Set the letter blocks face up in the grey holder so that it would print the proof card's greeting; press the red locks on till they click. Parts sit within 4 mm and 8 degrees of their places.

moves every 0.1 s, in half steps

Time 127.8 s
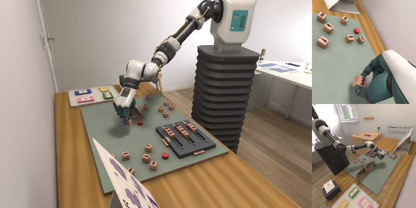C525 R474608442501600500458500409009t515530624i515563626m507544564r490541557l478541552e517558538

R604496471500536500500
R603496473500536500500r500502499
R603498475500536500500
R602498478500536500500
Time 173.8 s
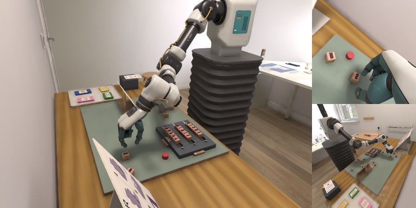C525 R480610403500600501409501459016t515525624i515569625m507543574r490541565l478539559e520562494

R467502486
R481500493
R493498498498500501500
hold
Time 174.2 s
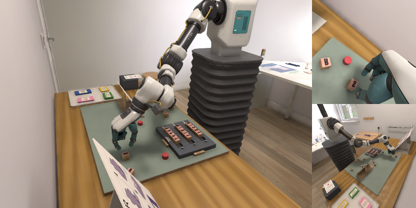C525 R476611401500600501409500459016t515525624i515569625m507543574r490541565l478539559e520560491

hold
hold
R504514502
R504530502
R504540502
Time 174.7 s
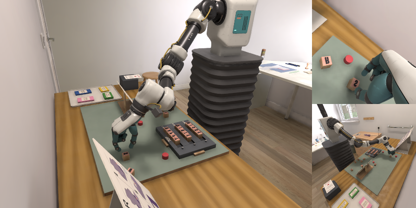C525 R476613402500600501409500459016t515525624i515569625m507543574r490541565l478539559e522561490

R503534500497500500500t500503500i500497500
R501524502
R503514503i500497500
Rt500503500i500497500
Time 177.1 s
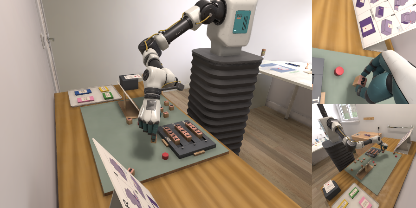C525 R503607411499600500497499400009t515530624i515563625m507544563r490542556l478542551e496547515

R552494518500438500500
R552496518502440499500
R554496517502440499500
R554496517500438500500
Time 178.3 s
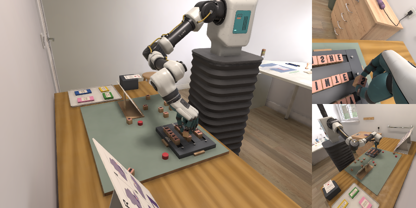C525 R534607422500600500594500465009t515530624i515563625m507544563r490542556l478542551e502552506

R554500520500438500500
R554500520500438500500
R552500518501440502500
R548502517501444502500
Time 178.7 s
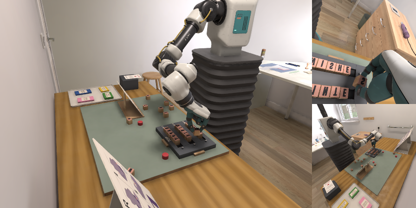C525 R546608426500600499599500514009t515530624i515563625m507544563r490542556l478542551e515561499

R541500515501452502500
R534502513500460500500
R528504511500470500500
R518508508501480502500
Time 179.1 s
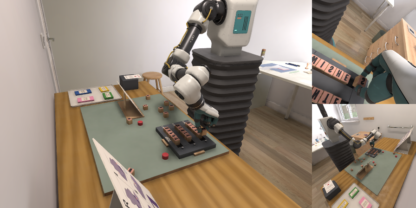C525 R553609428500600499592500539009t515530624i515563625m507544563r490542556l478542551e526566494

R511510507501488502500
R507514505
R503516503500498500500
R501510502
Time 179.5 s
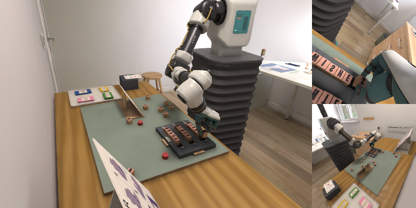C525 R553613428500600500590500543009t515530624i515563625m507544563r490542556l478542551e529567493

R501502502
hold
hold
R498498504
R497500508500498500500
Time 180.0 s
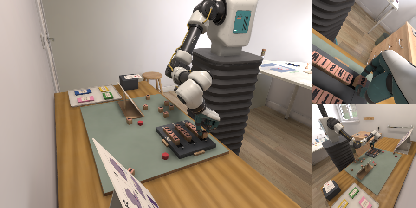C525 R553613428500600500590500543009t515530624i515563625m507544563r490542556l478542551e529567493

R497502508
R500502506
R500504503
R501506504
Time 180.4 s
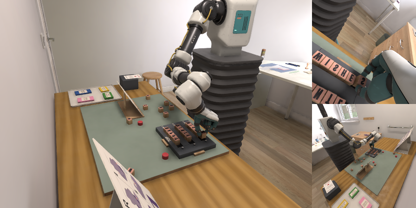C525 R552614429500600500590500543009t515530624i515563625m507544563r490542556l478542551e529568494

R501508504
R501508502
R503508500
R503508500t500513496m500501500
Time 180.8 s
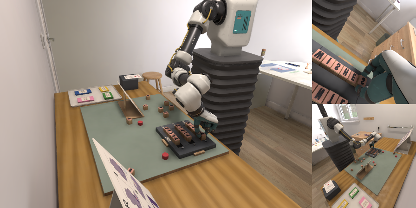C525 R552617430500600500590500543009t515530624i515563625m507544563r490542556l478542551e530568494

R501504502
hold
hold
R501500502t501510497i502491497
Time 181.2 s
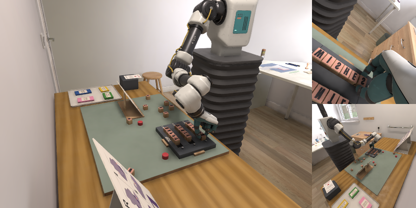C525 R552618429500600500590500543009t514531624i515563625m507545563r490542556l478542551e530568494

Rt500503499i500497499
R501500502t500499500i500501500
R501496502t500497500i500503500
R501488502t500497500i500503500
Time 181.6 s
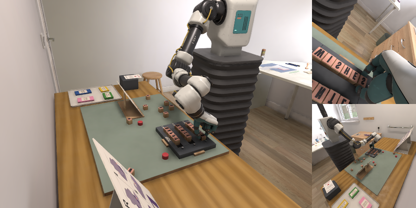C525 R552618429500600500590500543012t514529624i515566625m507545563r490542556l478542551e530568494

R501478502
R501470502t501498500m500499503r500499502l500499502
R500466503500502500500t501495500i500504500m500499506r500499504l500499503
R492470497499508498500r500497505l501498506
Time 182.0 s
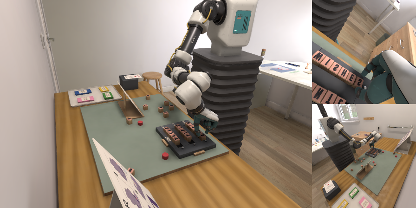C525 R552613429500600500590500543016t515526624i515568625m507544566r490542558l478541552e528567494

R481478487496518498500m499500506r500499506l500499503
R465486477493530498500m499500505
R453488469489542496500m499499505r500501503l500500502
R439490463486552496500m500500502r500500502
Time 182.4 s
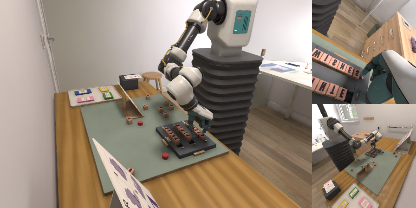C525 R546610425501600495597500525020t515522624i515572625m506544573r490541564l478540556e519563496

R434490457483558499500m500500501r500500502
R430492455483560502500m500500501l500500501
R431492454483560502500l500500501
R433494452481562503500
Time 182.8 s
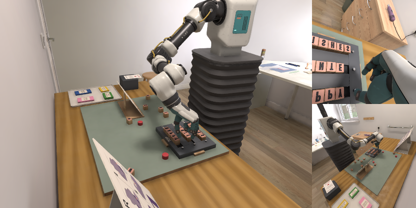C525 R533609416498599486599501489020t515522624i515572625m506543574r490540566l478540558e507555502

R434494451481562506500l501499502
R436496452482562507500l501499501
R434498451484562509500
R432500451486562512500
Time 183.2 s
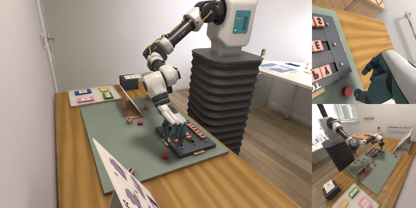C525 R517609404485596477582500443020t515522624i515572625m506543574r490540566l479539559e503552506

R434502451488562513500
R436504450488562513500
R436504447489562515500
R441504453492556515500
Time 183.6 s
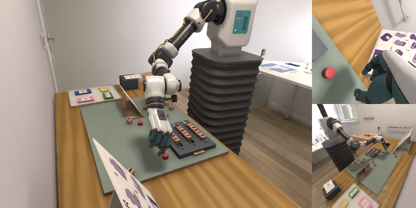C525 R504609396470593480555500417020t515522624i515572625m506543574r490540566l479539559e511559503

R449504459495550515500
R460502469495540512500
R469502474498532510500
R480500483499522508500
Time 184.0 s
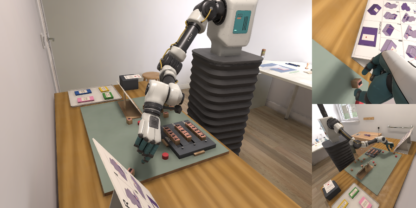C525 R492610387457589489524500403020t515522624i515572625m506543574r490540566l479539559e521563494

R491500489500514506500
hold
R501496502
hold
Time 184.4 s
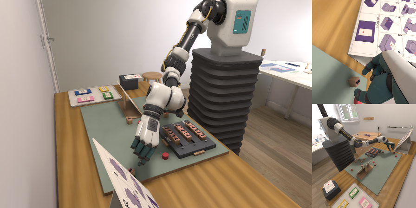C525 R491611385454588492518500402020t515522624i515572625m506543574r490540566l479539559e524563491

hold
hold
R495500497500502500500
R487504490
R479506484498504501500
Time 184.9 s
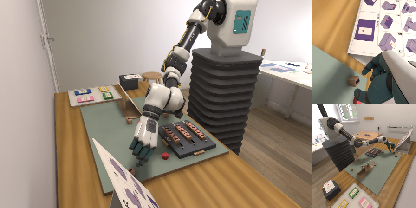C525 R489611384454588492517500401020t515522624i515572625m506543574r490540566l479539559e525562489

R474510482498506501500
R477514483
R484516487500502500500
R492522494
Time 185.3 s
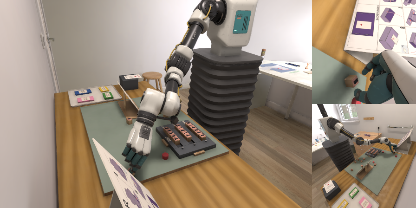C525 R484615381454588493514500401020t515522624i515572625m506543574r490540566l479539559e529558482

R498526501t500504500i500497500
R501524504
R501514504i500497500
Rt500503500i500497500
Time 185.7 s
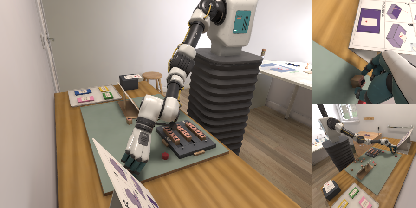C525 R483621380453588493514500401016t515526624i515569625m506543574r490540566l479539559e532557478

Ri500497500
Rt500503500i500497500
Rt500503500i500497500
Ri500496500
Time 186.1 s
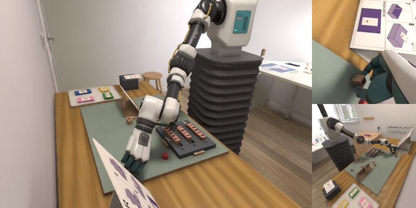C525 R483621380453588493514500401012t515528624i516567625m506543574r490540566l479539559e532557478

R503494503t500499500i499500500
R503486503t500504499i500495499m500500499r500500499
R503476503t501510497i501491497m500500497r500500497l500500497
R501462504t501513496i502487496l501500497
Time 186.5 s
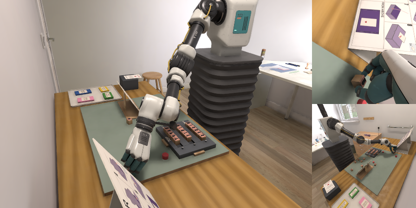C525 R484619380453588493514500401010t515529624i515565625m506543573r490540565l479539559e531557479

R504452507m500500497r500500497
R511450509500494500500t501513497m500500497r500500497l501501498
R520456514500484500500m500500497l500500498
R532468522500470500500m500500497r500500497l500500498
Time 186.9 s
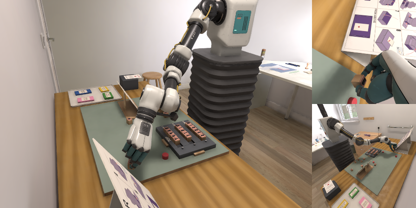C525 R485610381454588491518500402009t515530624i516564625m506543569r491540561l479540555e526559485

R543476529500460500500m500500497r500500497l500500498
R553484534500450500500
R559488539500442500500m500500497r499501497l500501498
R562492542502440499500
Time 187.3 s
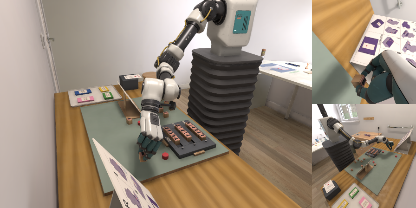C525 R494607386457588479545500411009t515530624i516564625m506543566r491540559l479540553e515560497

R564494540502440499500
R562494539502440499500t502512497m500501498r500501499l500501499
R561494537502440499500
R561494537502438499500
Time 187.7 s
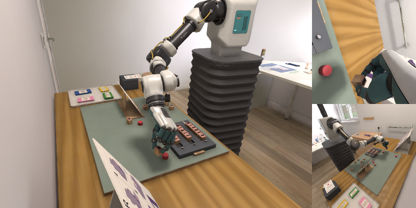C525 R507607393469588464577501437009t515530624i516564625m506544564r490541557l478541552e506555504

R561496537499440498500m500501499r500502499
R560498536499440498500
R560500536502440499500
R560498533502438499500
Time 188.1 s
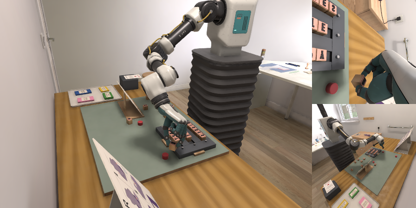C525 R519607400487588454597501474010t515530624i516564625m506545562r490543556l478541551e503552505

R560500533502440499500
R561500532502440499500
R560502533502442499500
R554502530500446500500t503513496
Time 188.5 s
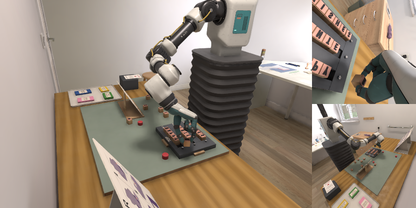C525 R532607407507588454599501516010t515530624i516564625m506545562r490543556l478541551e507555501

R549502527500452500500
R539500522502462499500
R531500518502470499500
R520500512500480500500
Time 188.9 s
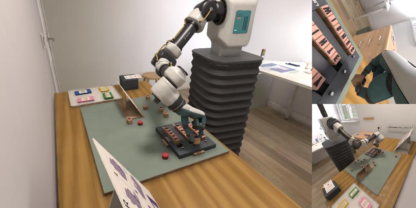C525 R542608413523588459588500548009t516530624i516564625m506545562r490543556l478541551e514558497

R514498507500488500500
R507498505501494502500
hold
hold
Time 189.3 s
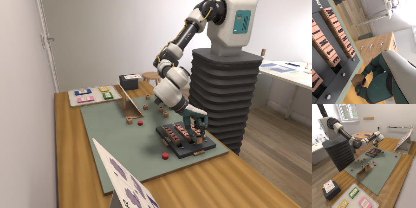C525 R544609413525588460585500553009t516530624i516564625m506545562r490543556l478541551e515559495

hold
B496499500
B485498500
B474497500
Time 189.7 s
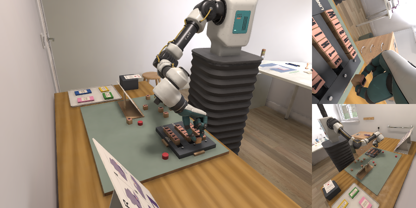C525 R543609415524589461585500553009t516530624i516564625m506545562r490543556l478541551e514559497

B471496500
B480497500
hold
R508502488
